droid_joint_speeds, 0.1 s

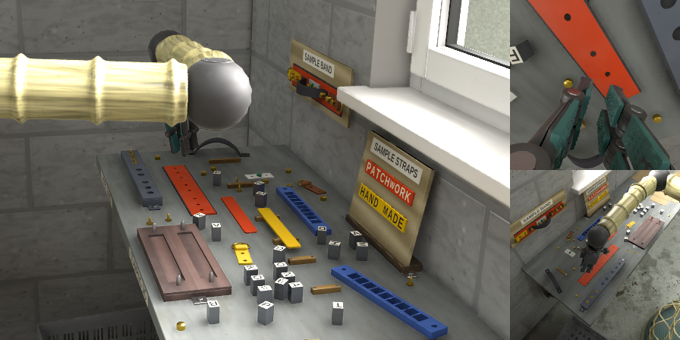R joints 89 24 88 108 -103 -78 54, 696 112 75, 21 15 -97, -52 85 2, 18. Torso joints 500. Camera 88 -1552 612, 41 86 -32, 91 -42 4

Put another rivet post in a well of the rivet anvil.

[0.02, 0.04, -0.02, -0.28, 0.35, 0.00, -0.99, 0.84, 0.011]
